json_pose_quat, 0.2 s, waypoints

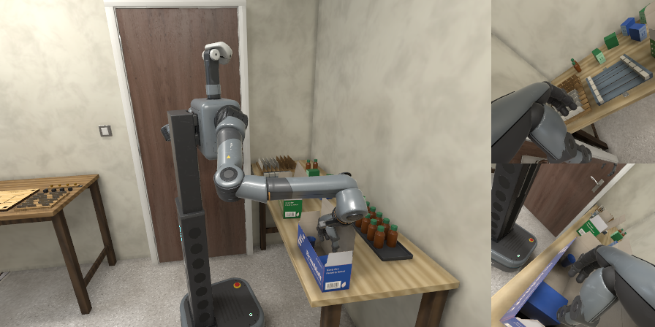R 274 -558 998, 10 -2 -99, 18 98 0, 52, tips 17 11 124, 27 80 125, 6 80 125, -15 80 121. L 298 477 1148, 0 0 -100, -100 10 0, 66, tips 17 -5 124, 27 -87 125, 6 -88 124, -16 -89 121. Base. Camera -238 -1138 1535, 33 89 -32, 93 -36 -3
{"right": {"position": [0.274, -0.558, 0.998], "rotation": [0.053, 0.088, 0.995, -0.007], "gripper": 0.052, "thumb": [0.017, 0.011, 0.124], "index": [0.027, 0.080, 0.125], "middle": [0.006, 0.080, 0.125], "ring": [-0.015, 0.080, 0.121]}, "left": {"position": [0.298, 0.477, 1.148], "rotation": [0.001, 0.672, -0.741, -0.002], "gripper": 0.066, "thumb": [0.017, -0.005, 0.124], "index": [0.027, -0.087, 0.125], "middle": [0.006, -0.088, 0.124], "ring": [-0.016, -0.089, 0.121]}, "base": [0.000, 0.000, 0.000]}

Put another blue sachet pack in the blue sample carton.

{"right": {"position": [0.278, -0.549, 1.048], "rotation": [0.046, 0.050, 0.998, 0.003], "gripper": 0.076, "thumb": [0.017, -0.001, 0.124], "index": [0.028, 0.092, 0.125], "middle": [0.006, 0.093, 0.125], "ring": [-0.017, 0.093, 0.121]}, "left": {"position": [0.299, 0.477, 1.148], "middle": [0.006, -0.088, 0.125], "ring": [-0.016, -0.089, 0.122]}}
